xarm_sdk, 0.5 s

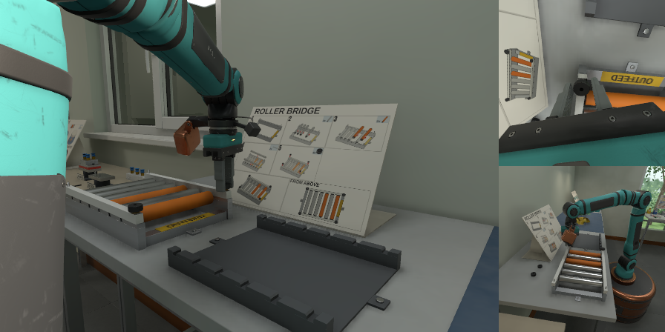R 676 139 79, 1 0 -100, -100 0 -1, 33. Camera 14 -207 248, 91 39 -16, 39 -92 -1
arm.set_servo_cartesian([676.2, 139.3, 79.3, -179.6, -0.1, -90.2])
arm.set_gripper_position(254)

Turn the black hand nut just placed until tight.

arm.set_servo_cartesian([676.3, 139.6, 79.1, -180.1, -0.2, -22.0])
